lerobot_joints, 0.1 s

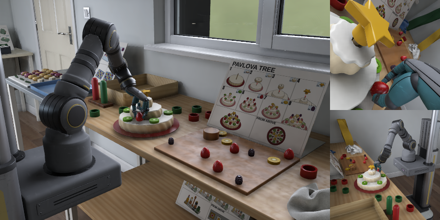R joints -14 35 28 94 -47 84 125, 435 150 80, -16 -7 -98, 35 -94 1, 14, tips 13 21 104, 13 57 105, 5 38 53. Torso joints 468. Base. Camera -300 -832 515, 63 71 -32, 75 -66 -1
{"j1.pos": -13.9, "j2.pos": 35.3, "j3.pos": 28.1, "j4.pos": 93.9, "j5.pos": -47.3, "j6.pos": 84.1, "j7.pos": 124.9, "grip.pos": 17, "thumb_x.pos": 12.7, "thumb_y.pos": 20.9, "thumb_z.pos": 104.3, "index_x.pos": 12.6, "index_y.pos": 56.8, "index_z.pos": 104.9, "middle_x.pos": 5.3, "middle_y.pos": 37.5, "middle_z.pos": 53.1, "t1.pos": 467.9, "forward.pos": 0.0, "left.pos": 0.0, "turn_left.pos": 0.0}

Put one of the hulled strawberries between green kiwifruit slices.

{"j1.pos": -14.2, "j2.pos": 36.2, "j3.pos": 27.8, "j4.pos": 94.1, "j5.pos": -47.7, "j6.pos": 83.1, "j7.pos": 125.8, "grip.pos": 14, "thumb_x.pos": 12.6, "thumb_y.pos": 21.4, "thumb_z.pos": 104.3, "index_x.pos": 12.6, "index_y.pos": 56.3, "index_z.pos": 105.0, "middle_x.pos": 5.3, "middle_y.pos": 37.6, "middle_z.pos": 53.1, "t1.pos": 468.0, "forward.pos": 0.2, "left.pos": 0.0, "turn_left.pos": 0.0}
